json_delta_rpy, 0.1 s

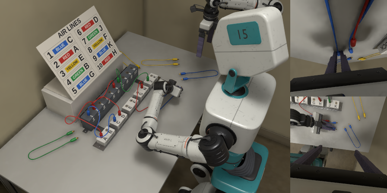R 306 -316 304, 0 0 -100, 0 -100 0, 128. L 390 -259 17, -9 -76 -64, 99 -12 0, 13. Base. Camera -19 857 1173, 34 -60 -72, -87 -50 1

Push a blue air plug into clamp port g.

{"left": {"grip": 0.00}}
